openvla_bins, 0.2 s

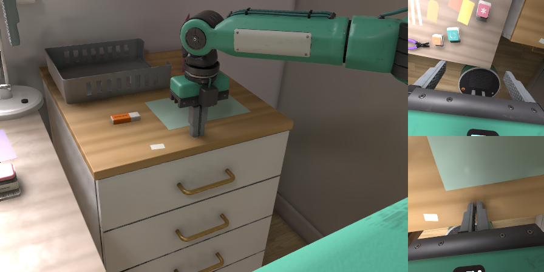R -15 -13 839, -7 85 53, 87 -21 45, 5. L -295 -116 477, -6 85 52, 86 -22 47, 110. Camera 442, 6 -85 -52

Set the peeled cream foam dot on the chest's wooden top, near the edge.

128 128 128 128 128 128 14 128 128 128 128 128 128 255
